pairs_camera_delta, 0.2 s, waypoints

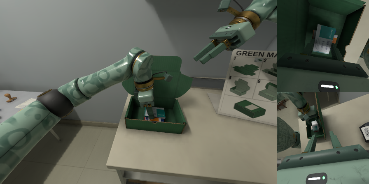R 233 -125 345, -67 61 42, 11 -48 87, 44. L 55 80 396, 26 81 52, -11 56 -82, 54. Base. Head 6 34. Camera 1167, 0 -83 -56

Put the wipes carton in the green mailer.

R: position x=+0 y=+0 z=+1 rotation rx=+0.5 ry=+0.0 rz=-0.5 | L: position x=+1 y=-1 z=+0 grip=+13 | base forward=+0 left=+0 turn_left=+0.0
